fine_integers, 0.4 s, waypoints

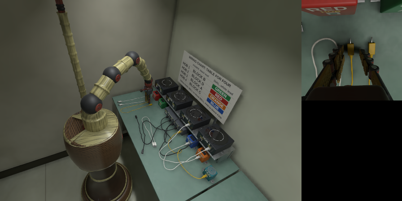R 566 455 28, 5 0 -100, 14 -99 0, 38. Base. Camera 124 -779 1164, 27 71 -65, 95 -30 7
56566,45530,2817,31321,2258,758,3823,0,0,0

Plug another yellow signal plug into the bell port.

56499,45484,2111,31355,2270,839,2711,-2,-7,-1
